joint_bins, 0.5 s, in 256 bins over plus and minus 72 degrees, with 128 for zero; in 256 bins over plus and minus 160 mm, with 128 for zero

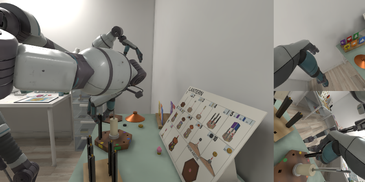R joints 80 36 -77 93 111 -106 -147, 543 -93 131, -18 39 -90, -94 -33 5, 4, tips 22 45 153, 34 69 154, 9 69 154. L joints 55 57 -8 103 56 -91 15, 701 502 398, 0 0 -100, -100 0 0, 119, tips 21 14 152, 30 -130 154, 6 -130 154. Torso joints 521. Base. Camera 657 -726 371, 7 98 -18, 100 -7 2

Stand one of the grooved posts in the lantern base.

127 128 128 127 127 128 127 0 128 121 131 128 131 129 129 131 130 128 128 128 128 128 128 128 255 128 128 128 128 128 128 128 128 128 128 128 128 128
